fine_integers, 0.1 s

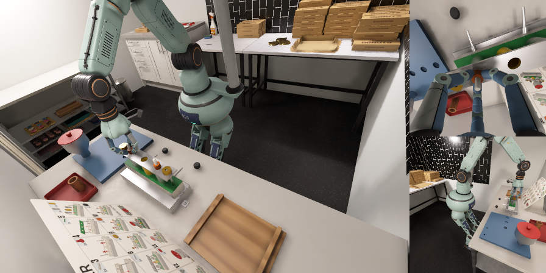R 456 105 962, -1 0 -100, 73 68 0, 16, tips 0 -16 146, 14 8 146, -14 7 146. Base. Camera 616 687 1397, -52 -56 -65, -62 77 -17
45642,10463,96174,-12495,-28770,50,1560,0,-1602,14579,1353,787,14564,-1396,724,14585,0,0,0

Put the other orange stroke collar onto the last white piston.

45639,10454,96140,-12493,-28772,42,1994,0,-1946,14591,1595,907,14577,-1703,848,14592,4,14,0
